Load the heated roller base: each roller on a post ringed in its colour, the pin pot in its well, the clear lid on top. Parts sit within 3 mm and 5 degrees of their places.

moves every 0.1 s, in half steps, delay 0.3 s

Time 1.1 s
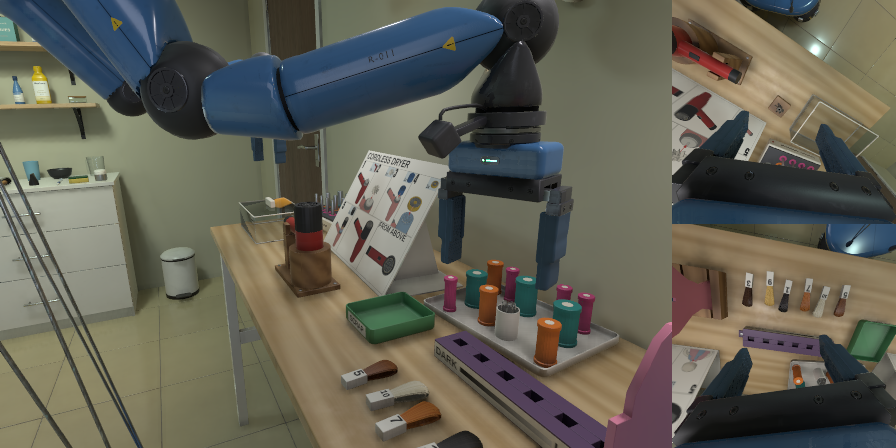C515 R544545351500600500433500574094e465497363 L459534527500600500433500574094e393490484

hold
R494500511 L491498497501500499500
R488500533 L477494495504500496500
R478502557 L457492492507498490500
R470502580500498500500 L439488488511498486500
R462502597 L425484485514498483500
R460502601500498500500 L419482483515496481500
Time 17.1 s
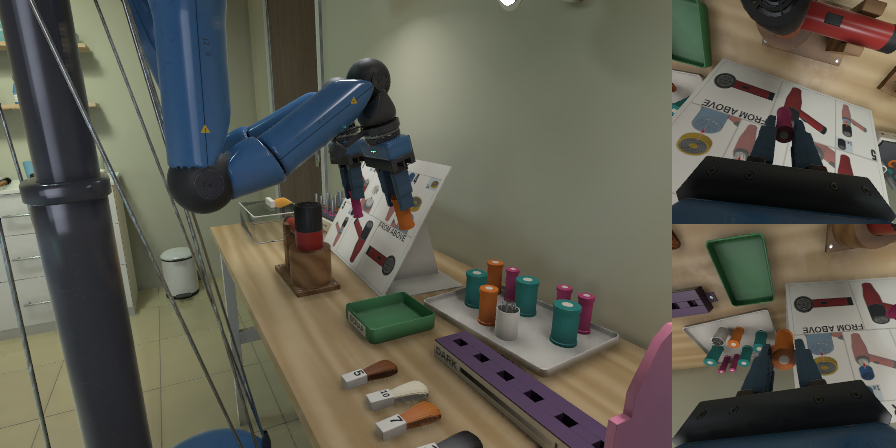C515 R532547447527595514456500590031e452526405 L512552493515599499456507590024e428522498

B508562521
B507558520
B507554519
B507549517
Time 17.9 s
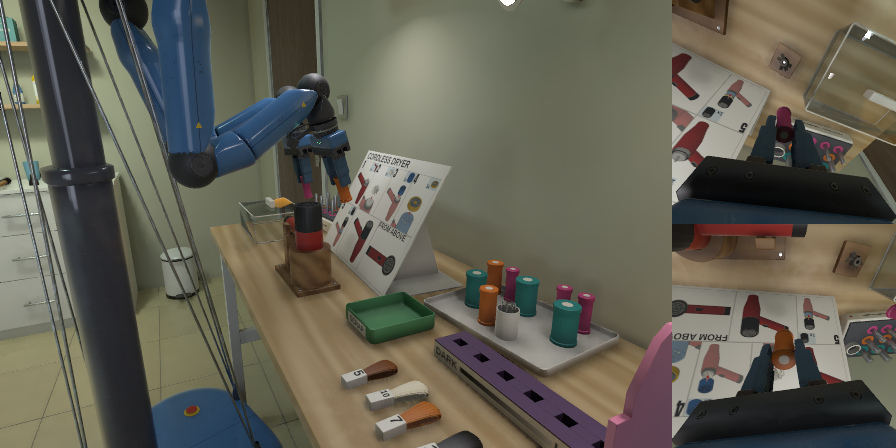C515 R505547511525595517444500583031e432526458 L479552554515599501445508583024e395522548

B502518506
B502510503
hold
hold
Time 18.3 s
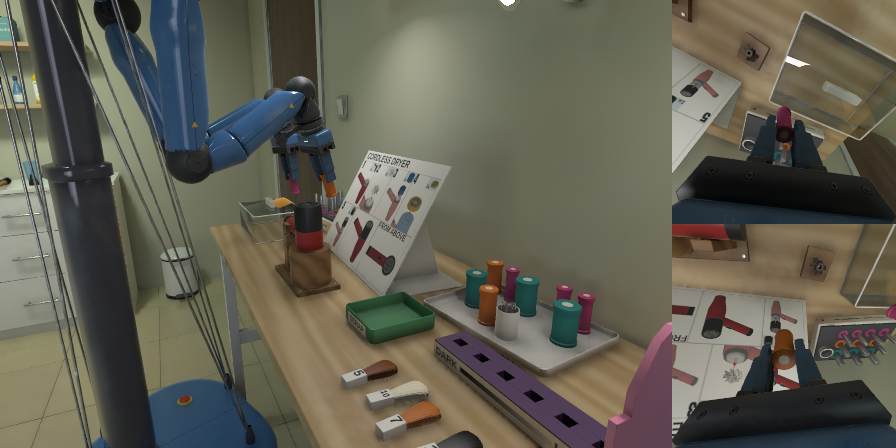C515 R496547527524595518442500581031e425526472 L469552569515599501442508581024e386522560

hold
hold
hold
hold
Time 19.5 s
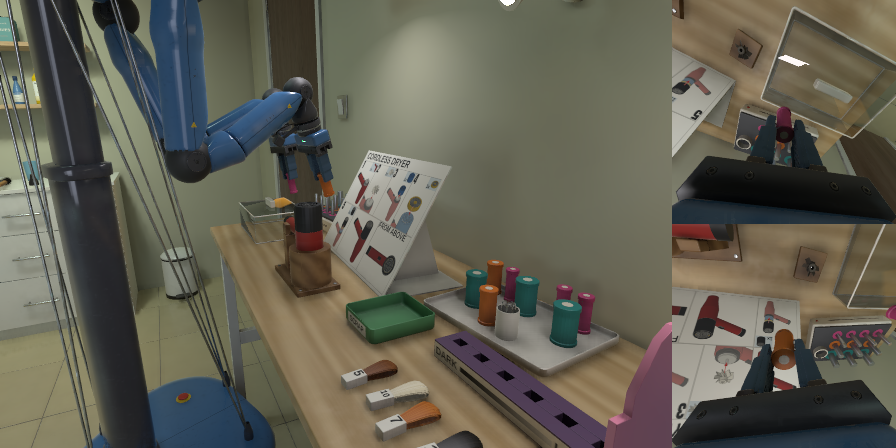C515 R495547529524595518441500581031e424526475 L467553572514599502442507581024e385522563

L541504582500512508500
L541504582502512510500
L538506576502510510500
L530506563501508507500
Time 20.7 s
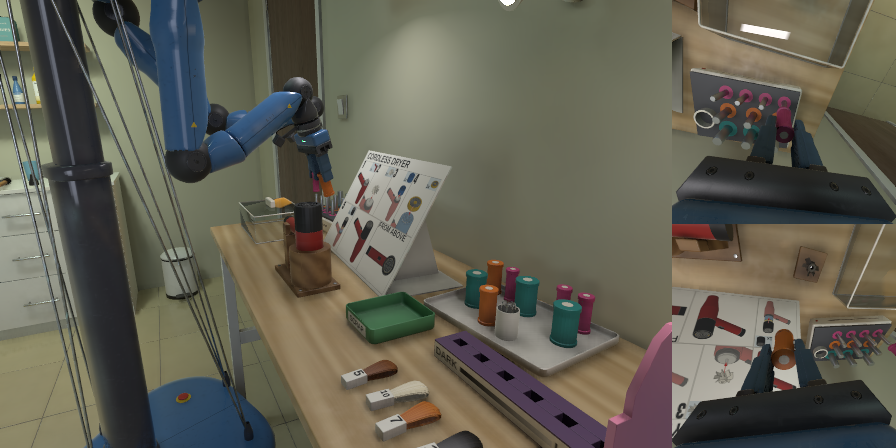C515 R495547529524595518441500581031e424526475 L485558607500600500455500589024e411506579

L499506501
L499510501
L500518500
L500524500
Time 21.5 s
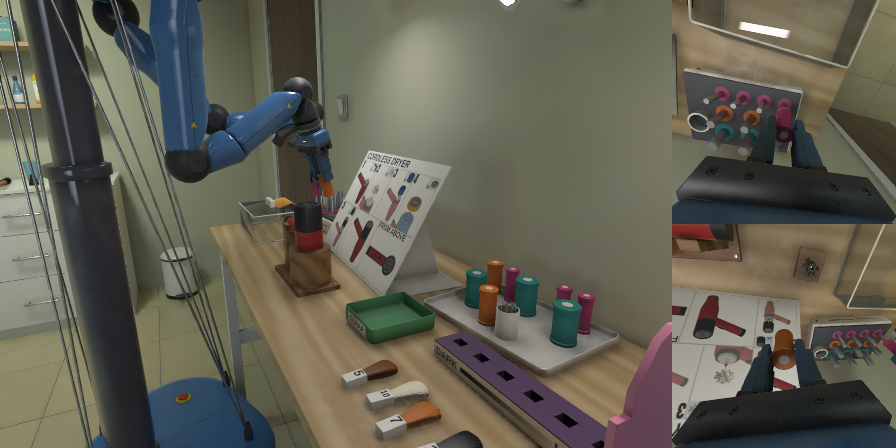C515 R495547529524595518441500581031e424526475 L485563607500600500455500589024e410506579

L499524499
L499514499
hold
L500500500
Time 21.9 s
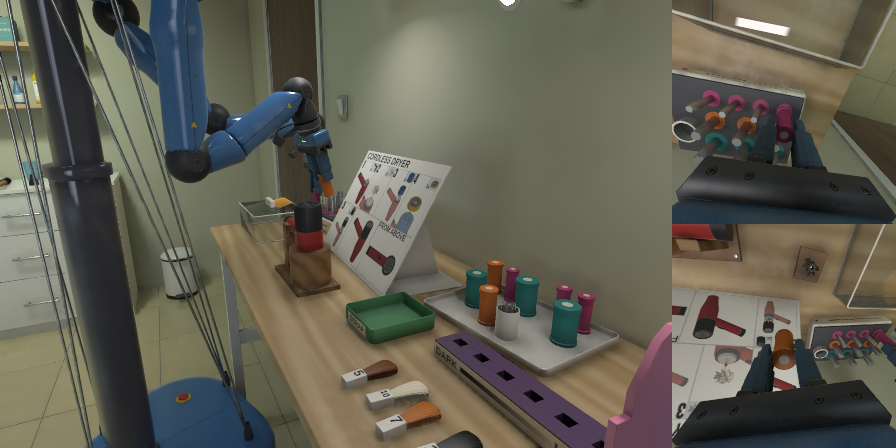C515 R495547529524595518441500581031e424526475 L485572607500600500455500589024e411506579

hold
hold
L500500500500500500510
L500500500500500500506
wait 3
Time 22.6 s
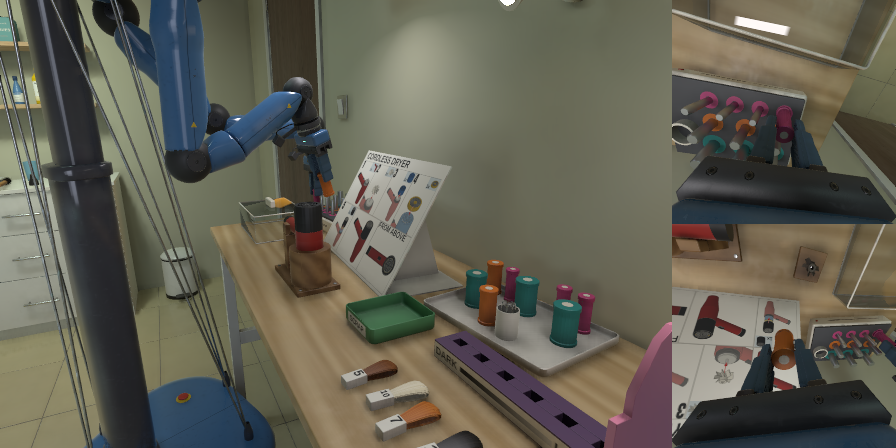C515 R495547529524595518441500581031e424526475 L485573607500600500455500589024e411506579

hold
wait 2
R504494516 L500480500
R507490535499502501500 L497460500
R513494561496504507500 L492444500
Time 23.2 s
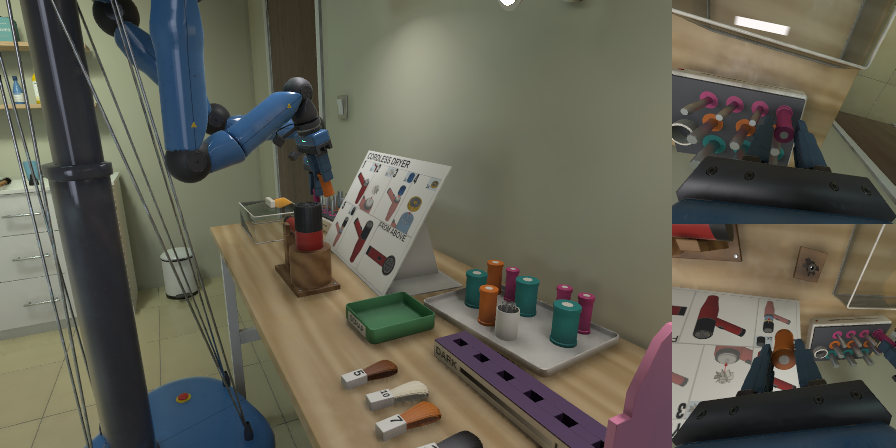C515 R495547529524595518441500581031e424526475 L485573607500600500455500589030e411506579

R519504580493506513500 L482434499501500496500
R522510592492508514500 L463438498504496487500
R522514594492508514500 L442450494508492480500
R521516596493508513500 L422466491510490476500
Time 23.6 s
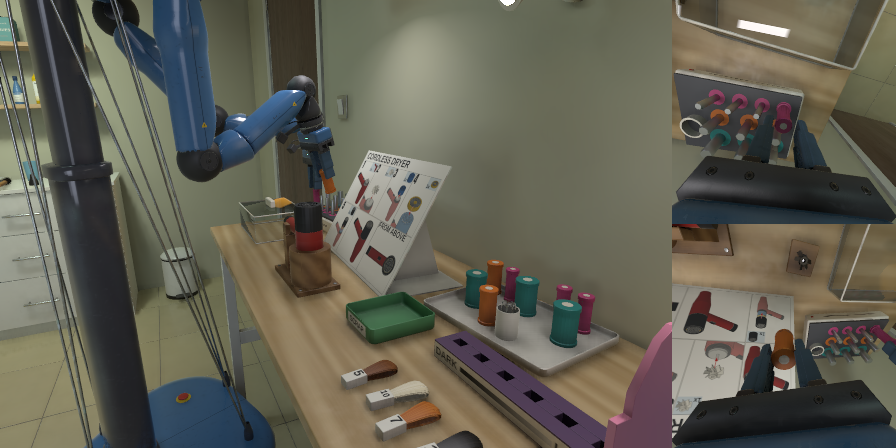C515 R497546537522596516443499582031e431526480 L484565607500600500455500589030e409507579

R520516597493510513500 L409480490511488474500
R520516597493510513500 L405490488511488474500
R522518594493508513500 L407496490511490474500
R519520583494506511500 L412498493511490474500
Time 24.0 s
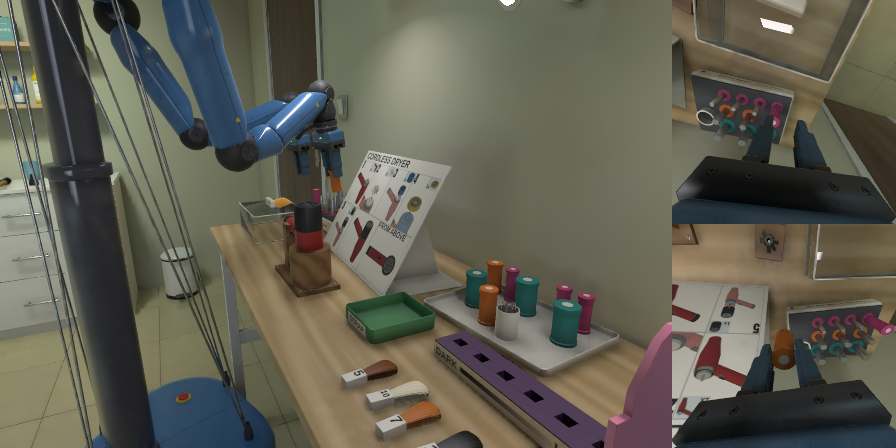C515 R502550558512599508448499585031e446523498 L473554606514599506451502587030e393518573

R516518566494506509500 L422498494510490476500
R510520538 L439498494505494486500
R504520516 L458500495503498494500
R501516501501500501500 L479500496
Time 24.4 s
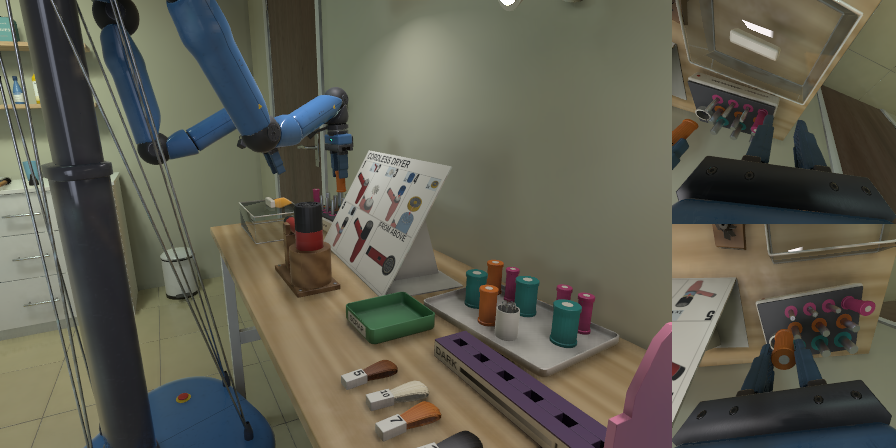C515 R507554579502600501454500589031e458513516 L452552604533593516444506583030e365526563

R501506499
hold
hold
R500506500
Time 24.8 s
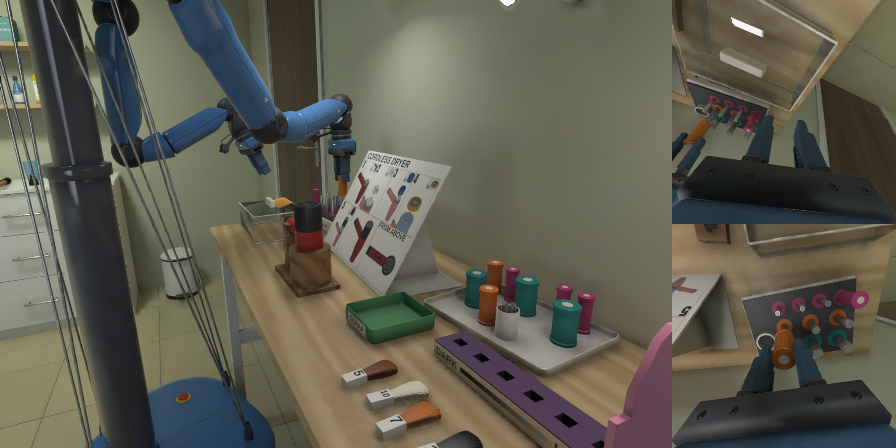C515 R508558584500600500455500589031e461510521 L442552603539590520442507581030e353526557

R499510501500500503500 L499500499
R497516500
R500522500
R501534499
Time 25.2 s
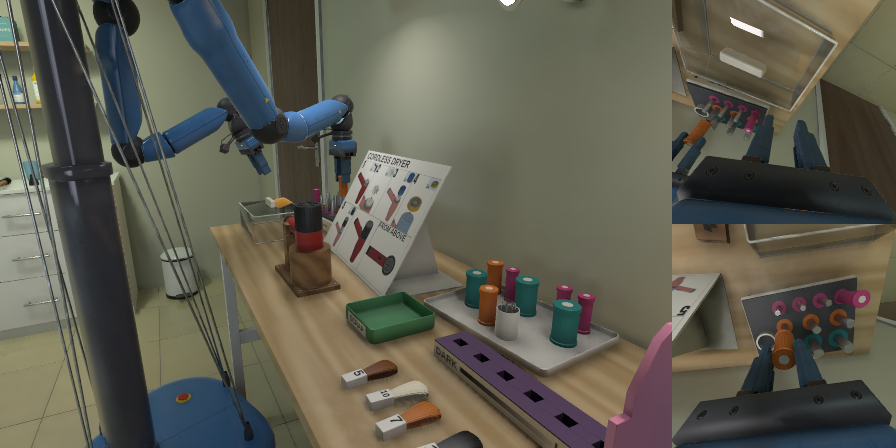C515 R508559584500600500455500589031e461510521 L443552603539590519442507581030e353526557

R500540500
R499540499
R499534499
R500524500
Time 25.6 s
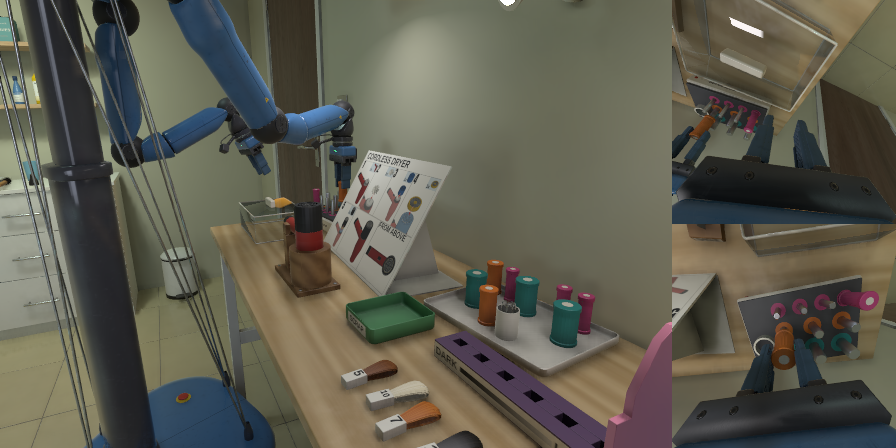C515 R508564584498600500455499589031e461510521 L442552603539590520442507581030e353526557

R500514500
hold
hold
hold
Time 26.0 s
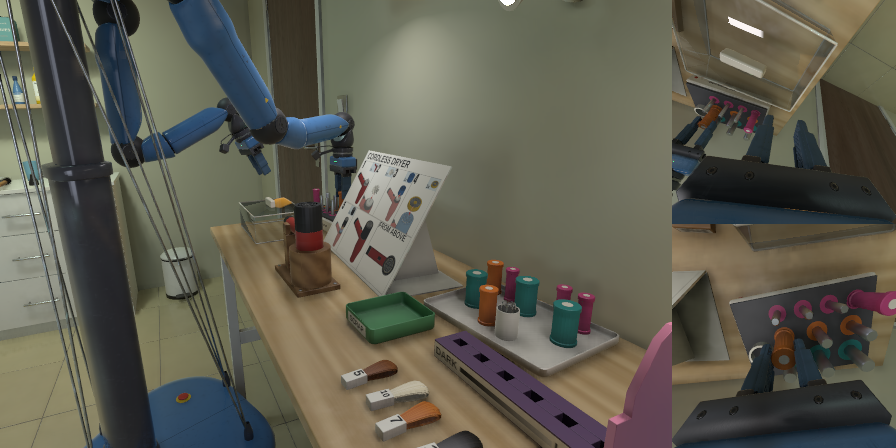C515 R508572584498600500455499589031e461510520 L442552603539590519442507581030e353526557

R499500499500500500510
R499500499500500500506
hold
hold
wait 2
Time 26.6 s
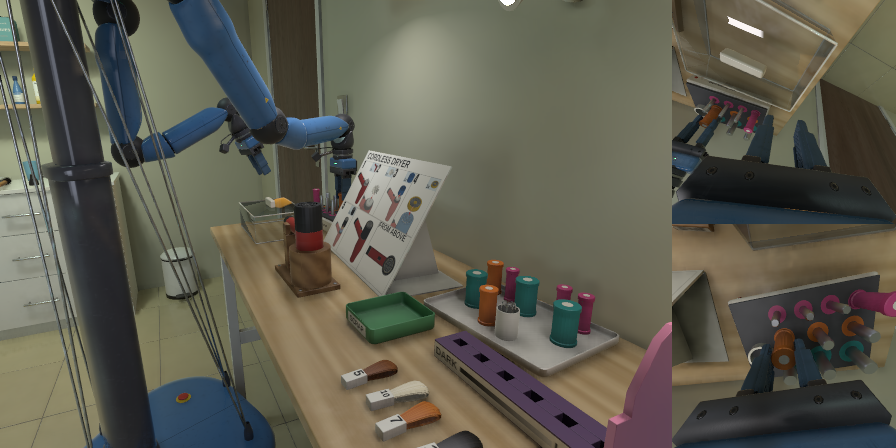C515 R508573584498600500455499589033e461510520 L442552603539590519442507581030e353526557

hold
hold
R500482500
R497462500
R487448499501500499500
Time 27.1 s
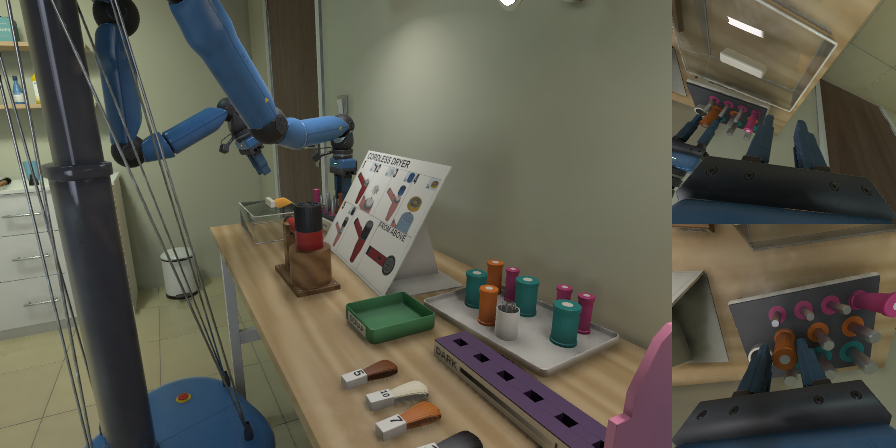C515 R508573584498600500455499589037e461510520 L442552603539590519442507581030e353526557

R472442495503496497500
R449446489506492497500
R425456485508488494500
R412468484510486493500
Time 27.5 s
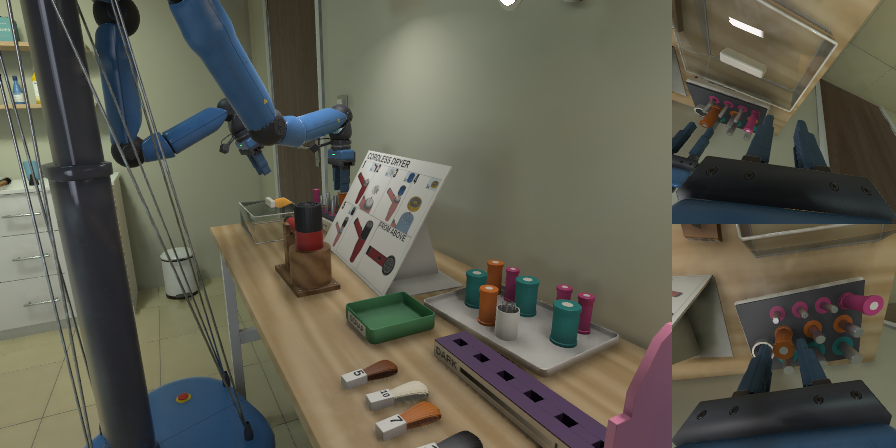C515 R506564584499600501455499589037e460511520 L443552603539590519442507581030e353526557

R408478483510486496500
R414484483510488496500
R423488487508488497500
R442492491504492499500
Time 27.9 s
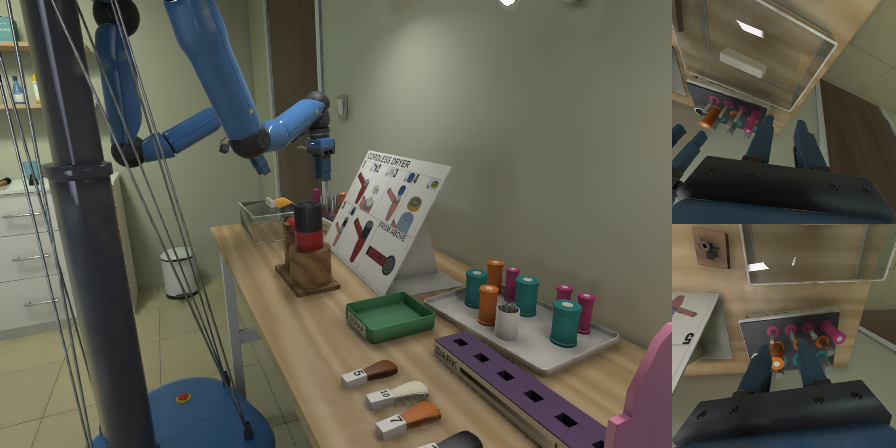C515 R489555581504600508446495584037e449518512 L442552603539590519442507581030e353526557

R462496493
R482498496500500500500
hold
hold
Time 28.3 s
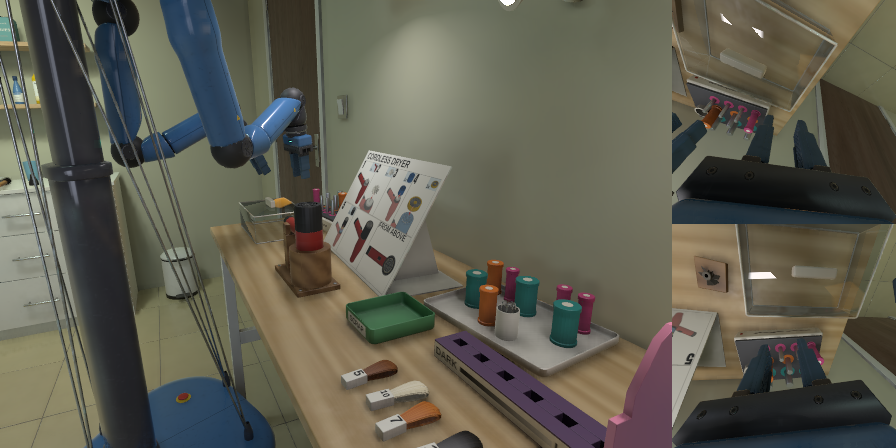C515 R475552578506599513441493580037e440522503 L442552603539590520442507581030e353526557

R500500500
B500498499
B499493498
B498487496
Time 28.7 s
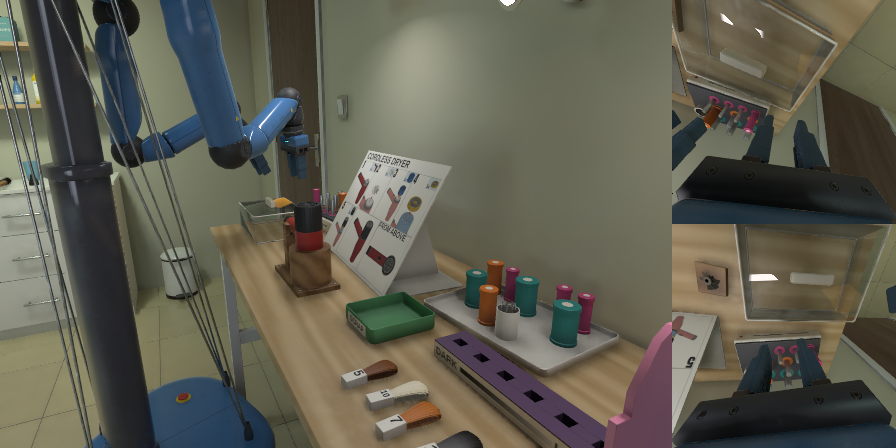C515 R473552578506599513441493580037e439523502 L442552603539590519442507581030e353526557

B497482493
B496477491
B496472490
B495468489
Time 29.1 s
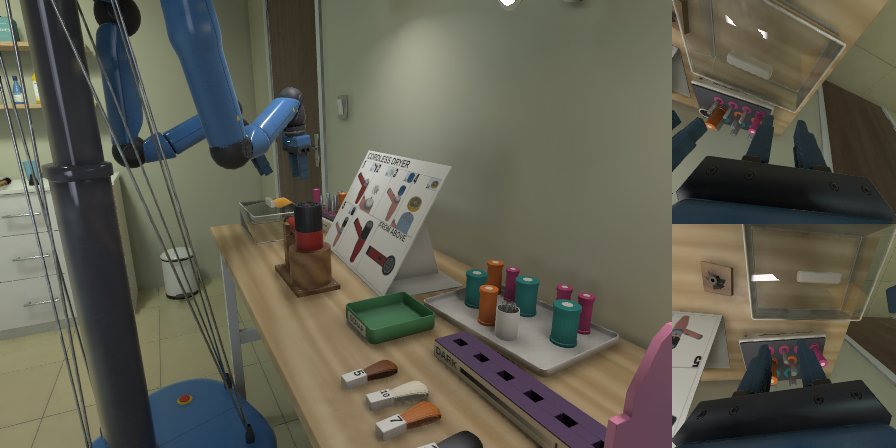C515 R476552574506599513442493581037e441523499 L445552599539590519443508582030e355526554

B494464488
B494461486
B494457484
B493453483
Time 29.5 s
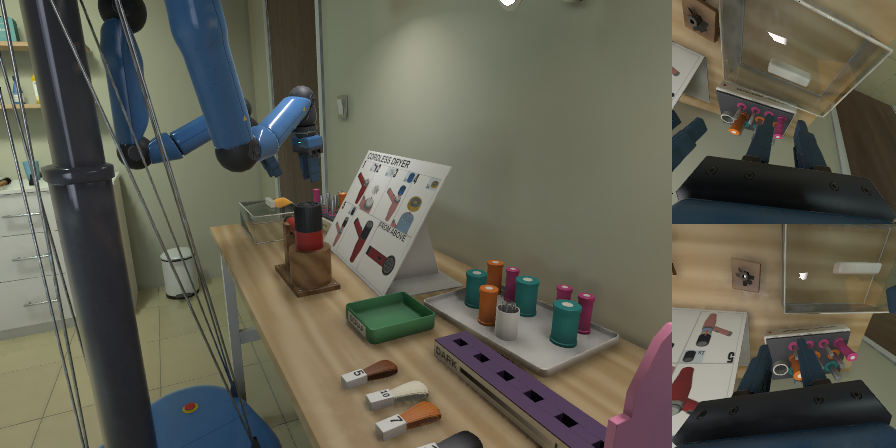C515 R485552559506599513444493583037e448523487 L456552585540590518446507584030e363526545

B492450482
B491448481
B491446481
B491444480
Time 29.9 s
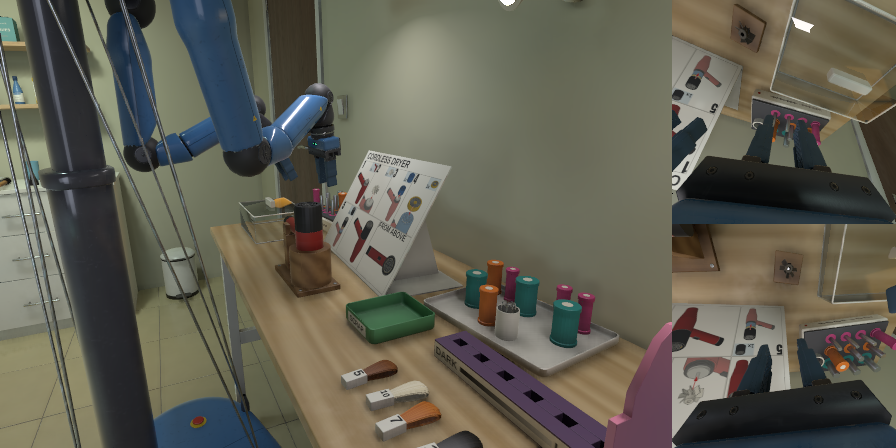C515 R497552540507599512448493585037e457523467 L468552568540590516450507586030e375526529

B491444480
B491443479
B491442479
B491443480
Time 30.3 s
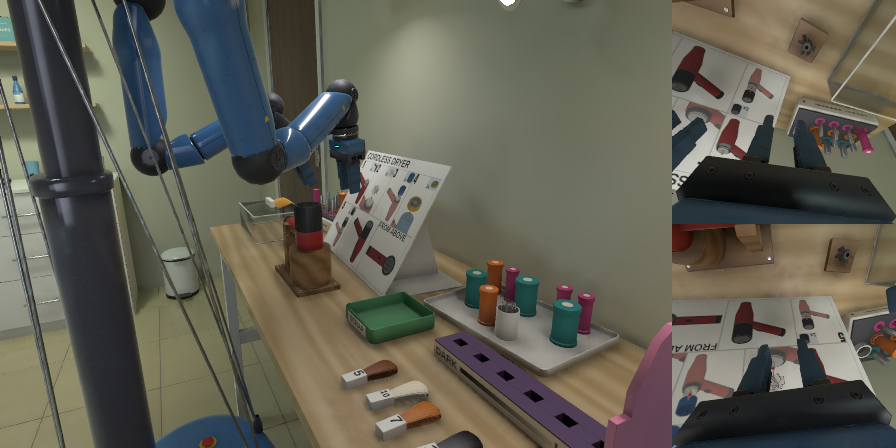C515 R514552508508599512454493588037e467523442 L487552537541590513456507589030e390526509

B490444480
B491445480
B491446481
B492449481
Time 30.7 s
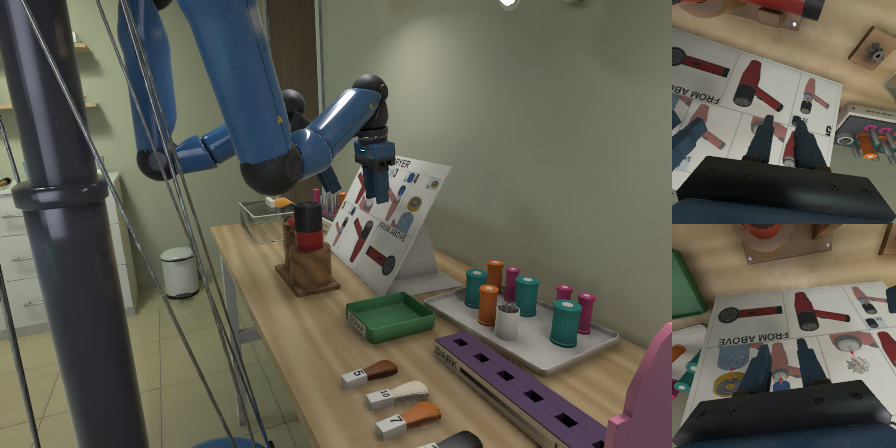C515 R527553478508599512460493591037e477523414 L503552508542590511461507592030e404526486

B492452482
B493455484
B493457485
B494461486
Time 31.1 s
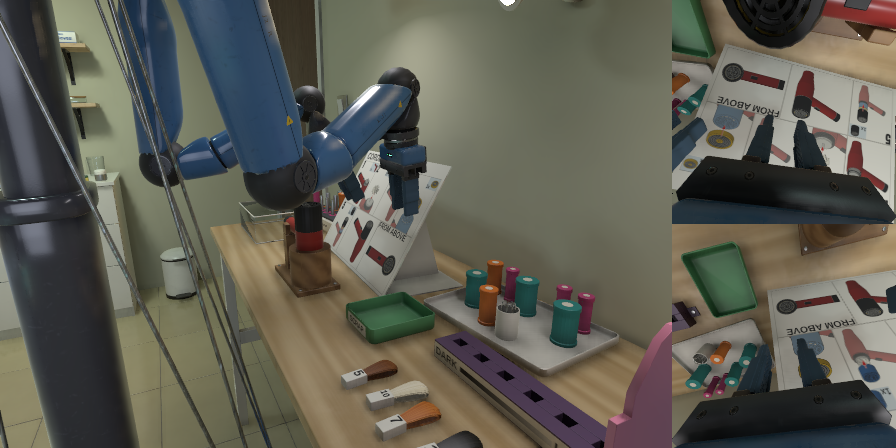C515 R538552448509599511465493593037e484523388 L515552480543590508467507594030e415526464

B495466488
B496470489
B496474490
B497479493
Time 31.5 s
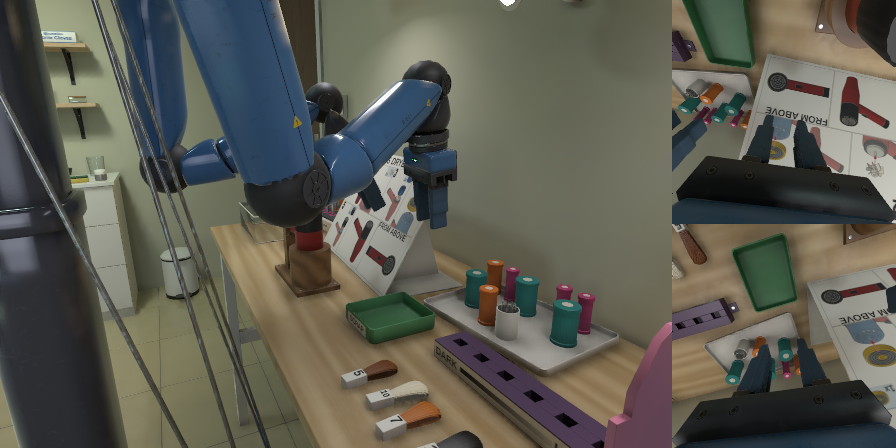C515 R545552425509599511469492595037e489523366 L524552458543590506471507596030e423526446

B497485495
B498489496
B499494497
hold
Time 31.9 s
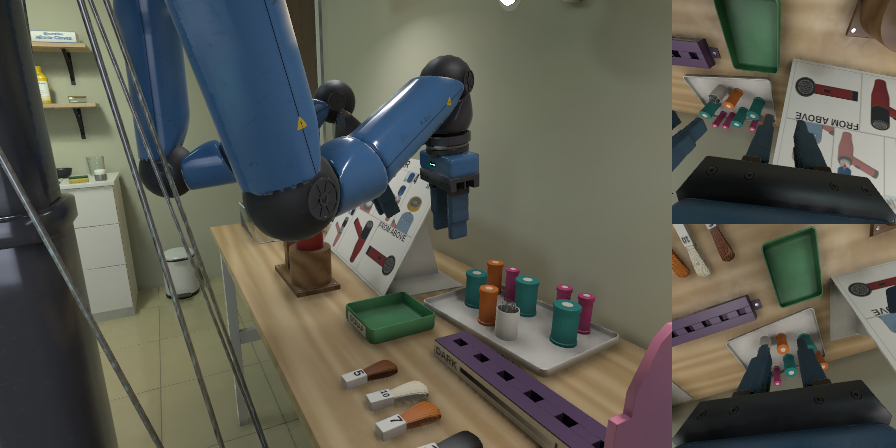C515 R549552412510599511472492596037e491523353 L529552445543590505474507596030e428526434

hold
hold
hold
hold
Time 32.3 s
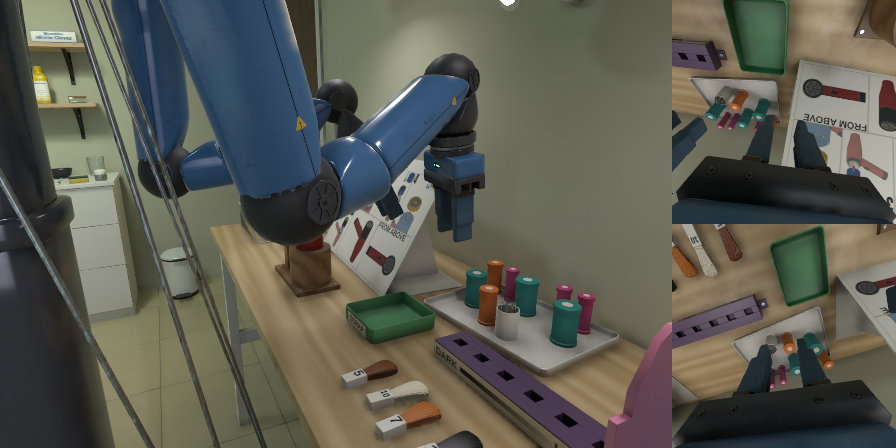C515 R549552409510599511473493596037e491523350 L529552443543590505475507596030e429526431

hold
R518508496499498501500
R539518491497496503514
R563530487496492504500
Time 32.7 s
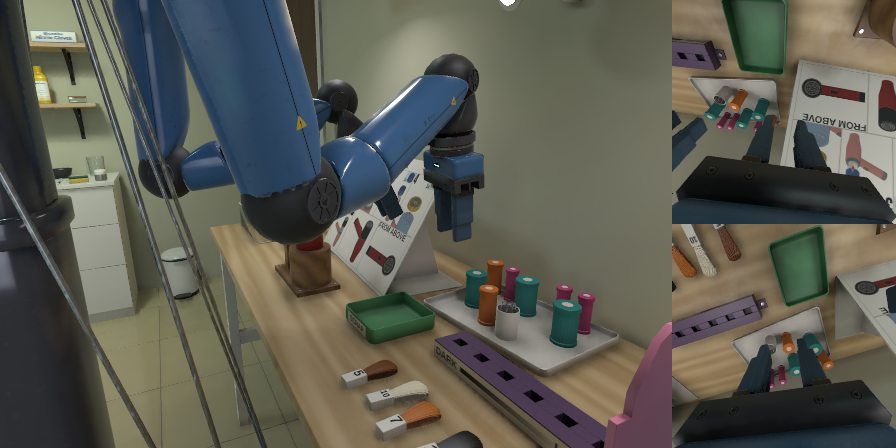C515 R549552409510599510473493596037e491523350 L529552443543590505475507596030e429526431

R583538481494490503500
R592542478493488504500
R594544478493488504500
R596544476493488504500
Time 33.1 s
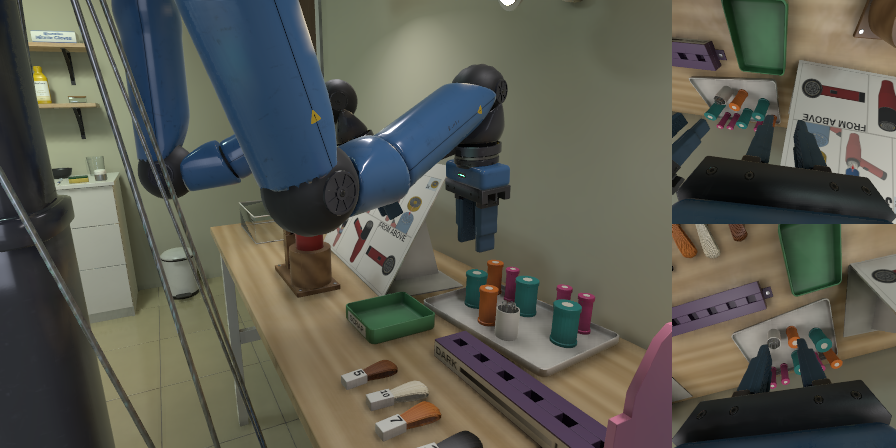C515 R560558407507599508468494595037e496521351 L529552443543590505475507596030e429526431

R593544476493488504500
R580540481494490503500
R562534485496492501500
R537528491497494500500
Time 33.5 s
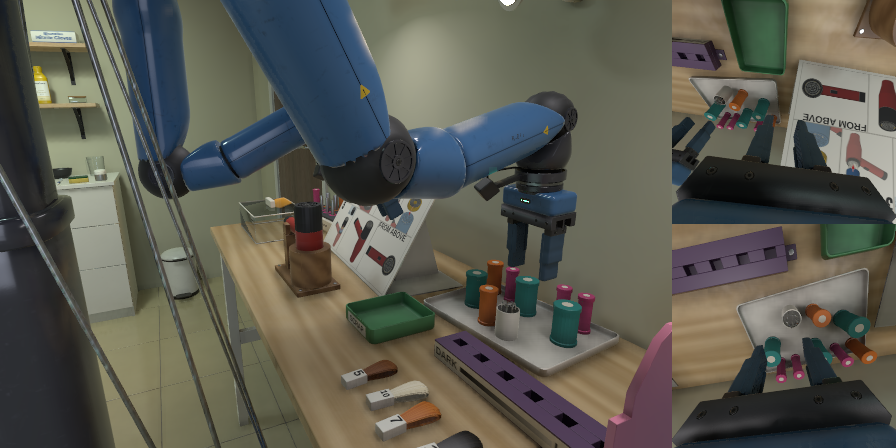C515 R581568401502600503460498592051e511515356 L529552443543590505475507596030e429526431

R514524497
R504514499
hold
hold
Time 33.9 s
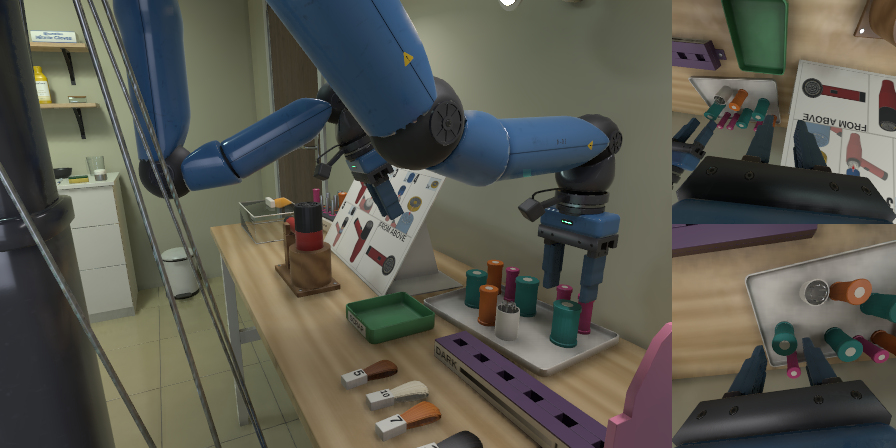C515 R593576399499600500455499589051e523506360 L530552443543590505475507596030e429526431

hold
R500510503
R500520506497500500500
R500530503
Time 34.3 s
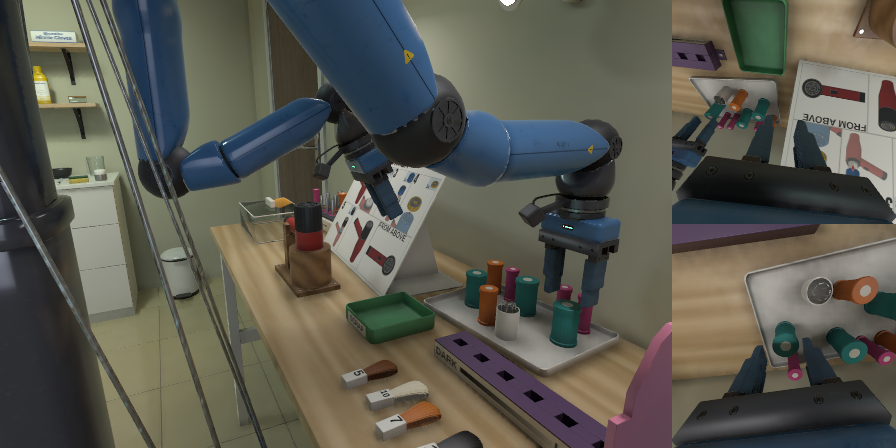C515 R593577398500600500455500589051e524506360 L529552443543590505475507596030e429526431

R500534500500500500485
R500526500
R500512500
R500506500
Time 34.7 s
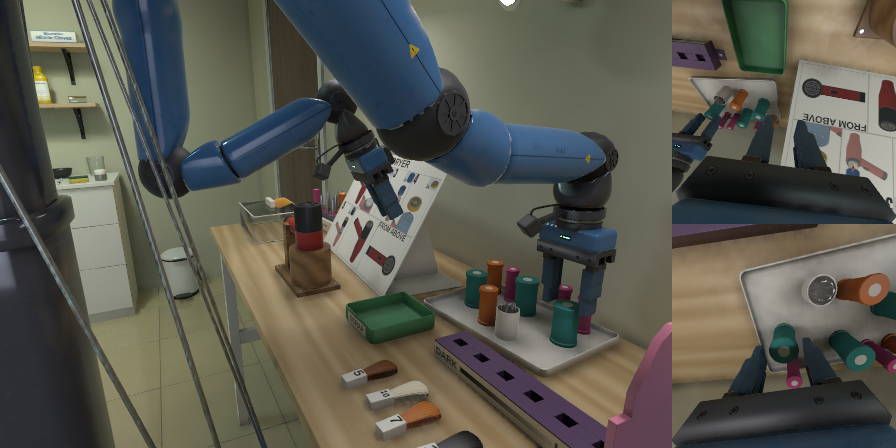C515 R593581399500600499455501589051e525504361 L529552443543590505474507596030e429526431

hold
hold
hold
hold
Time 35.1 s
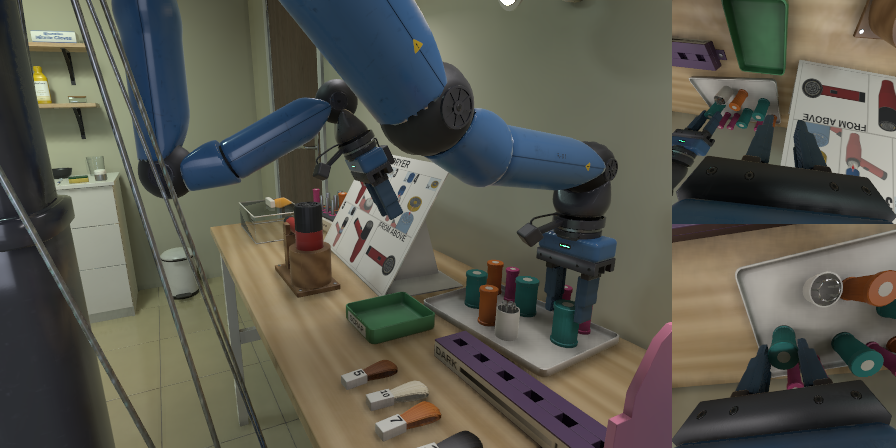C515 R593584399500600500455500589039e527503362 L529552443543590505475507596030e429526431

hold
R494486497 L501480499
R491466494 L501462496500500500521
R483446486501502496500 L504454484500498500500
R467434474503504494500 L510458473500496503500
